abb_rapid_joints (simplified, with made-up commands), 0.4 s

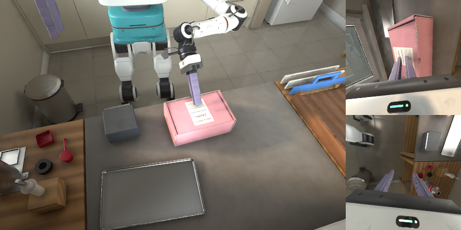R joints 138 62 -100 117 -68 99 -36, 392 -274 1047, 28 0 -96, 96 2 28, 68. L joints 69 41 -71 108 29 -82 -19, 631 204 870, 76 12 -63, -63 -10 -77, 13. Torso joints 247. Base. Camera 1084 37 1473, -55 9 -83, 14 99 2
T_ROB_R: MoveAbsJ [138.2,62.4,-100.2,117.2,-68.4,99.3,-35.7], v10, fine, tool0;
T_ROB_R: g_MoveTo 68.0;
T_ROB_L: MoveAbsJ [69.2,41.0,-71.0,107.8,28.7,-82.3,-18.8], v10, fine, tool0;
T_ROB_L: g_MoveTo 13.2;
Set_torso [247.5];
Set_base [0.0,0.0,0.0];

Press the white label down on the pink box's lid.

T_ROB_L: MoveAbsJ [76.3,42.4,-67.2,117.5,37.1,-93.9,-18.1], v300, fine, tool0;
T_ROB_L: g_MoveTo 50.2;
Set_base [-0.1,0.0,0.0];
